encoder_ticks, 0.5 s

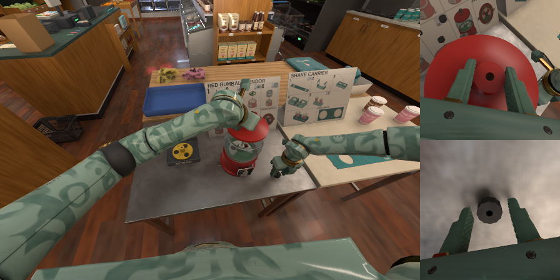R joints 86 55 -126 96 -118 55 -149, 402 -351 24, -1 0 -100, 4 -100 0, 46. L joints 66 -2 -69 91 54 -80 -123, 501 -182 288, 51 -57 -64, -74 -67 0, 37. Torso joints 382. Base. Camera 129 -7 634, 64 -5 -77, -8 -100 0
3022,2679,611,3145,708,2678,353,46,2795,2030,1266,3085,2666,1143,651,37,382,0,0,2048

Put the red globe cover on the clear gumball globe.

3003,2669,613,3127,706,2662,359,46,2786,2031,1264,3084,2655,1149,649,27,382,0,0,2048
